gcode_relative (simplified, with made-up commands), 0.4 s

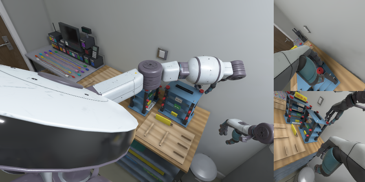R 733 -244 197, 1 0 -100, 67 74 1, 31, tips 22 32 153, 33 84 154, 9 83 154. L 907 12 273, 1 -1 -100, -9 -100 1, 35, tips 21 -30 153, 34 -85 154, 9 -85 155. Base. Camera 68 -180 890, 54 51 -67, 72 -69 5

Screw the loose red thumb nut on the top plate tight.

T1 G91 G1 X0.0 Y0.0 Z0.0 A0.0 B0.0 C0.0 S30.7
T2 G91 G1 X-0.5 Y-0.6 Z0.3 A-0.1 B0.2 C6.7 S34.5
